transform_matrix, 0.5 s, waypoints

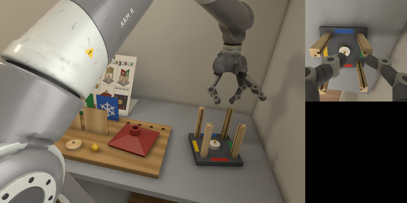R 759 22 206, 7 -7 -100, 68 -73 10, 32, tips 0 -28 176, 30 125 157, 0 26 178, -30 124 157. Camera 61 -220 537, 67 58 -46, 67 -74 5
matrix: 0.732 0.677 0.068 0.759 0.681 -0.729 -0.068 0.022 0.004 0.096 -0.995 0.206; gripper: 0.032; thumb: 0.000 -0.028 0.176; index: 0.030 0.125 0.157; middle: 0.000 0.026 0.178; ring: -0.030 0.124 0.157

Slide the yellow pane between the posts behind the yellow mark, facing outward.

matrix: 0.729 0.682 0.066 0.759 0.685 -0.725 -0.072 0.021 -0.001 0.098 -0.995 0.207; gripper: 0.152; thumb: 0.000 -0.091 0.176; index: 0.030 0.091 0.178; middle: 0.000 0.088 0.179; ring: -0.030 0.090 0.178
